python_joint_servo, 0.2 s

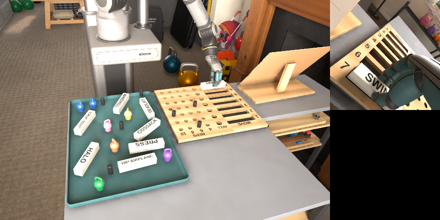R joints -43 55 32 101 89 -56 -45, 305 390 42, 0 1 -100, 100 -3 0, 20, tips 13 22 104, 18 54 106, 4 55 105. Torso joints 516. Base. Camera 1096 -95 548, -76 26 -60, 29 96 5
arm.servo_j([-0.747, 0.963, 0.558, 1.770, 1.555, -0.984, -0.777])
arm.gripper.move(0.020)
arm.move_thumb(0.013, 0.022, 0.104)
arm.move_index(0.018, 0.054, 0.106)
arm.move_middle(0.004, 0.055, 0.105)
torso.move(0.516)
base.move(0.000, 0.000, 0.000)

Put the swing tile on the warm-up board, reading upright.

arm.servo_j([-0.751, 0.972, 0.554, 1.767, 1.548, -0.983, -0.769])
arm.gripper.move(0.005)
arm.move_thumb(0.016, 0.034, 0.101)
arm.move_index(0.017, 0.044, 0.103)
arm.move_middle(0.004, 0.052, 0.104)
